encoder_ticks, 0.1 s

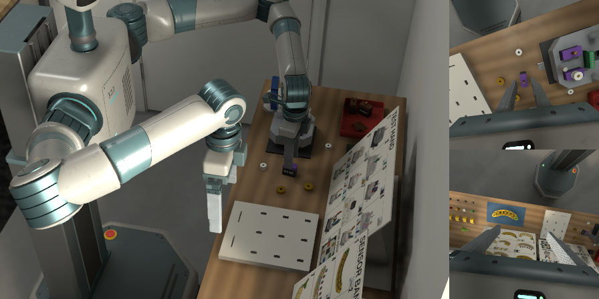R joints 147 56 -122 108 -57 98 -134, 483 -361 414, 0 0 -100, 0 100 0, 128. L joints 90 36 -102 109 86 -78 64, 565 157 64, 0 0 -100, 17 99 0, 38. Torso joints 646. Base. Camera 702 -1270 1435, -17 71 -68, 98 22 -1
3720,2683,658,3280,1399,3158,521,128,3074,2455,882,3289,3022,1158,2775,38,646,0,0,2048

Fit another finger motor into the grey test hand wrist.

3720,2683,658,3280,1399,3158,521,128,3055,2452,876,3282,3002,1170,2776,39,646,0,0,2048
